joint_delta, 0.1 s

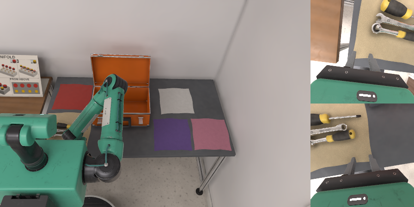R joints 104 3 -132 128 -123 61 -44, 381 -16 49, 31 1 -95, -1 -100 -1, 41. L joints 83 53 -119 141 42 -74 100, 375 211 49, 28 0 -96, 1 -100 1, 39. Torso joints 711. Base. Camera -331 -364 1329, 64 -8 -77, -3 -100 8

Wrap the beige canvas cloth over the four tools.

R498498498500492503503500 L491499494501478500501500 B500500500
